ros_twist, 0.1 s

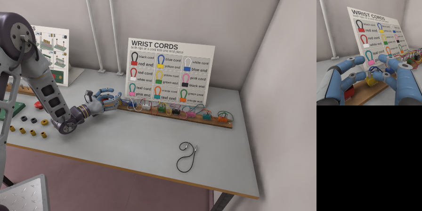R 767 422 69, 95 31 -1, 31 -95 1, 30, tips 18 -16 139, 18 29 147, -18 15 131, -18 -15 131. Camera 601 -259 622, 38 63 -67, 87 -49 3

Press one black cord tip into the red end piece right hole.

twist: {linear: {x: -0.066, y: -0.026, z: 0.039}, angular: {x: 0.00, y: 0.00, z: 0.00}}
gripper: {position: 0.047}
thumb: {thumb_x: 0.000, thumb_y: 0.004, thumb_z: -0.019}
index: {index_x: 0.000, index_y: 0.023, index_z: -0.002}
middle: {middle_x: 0.000, middle_y: 0.000, middle_z: 0.000}
ring: {ring_x: 0.000, ring_y: 0.000, ring_z: 0.000}
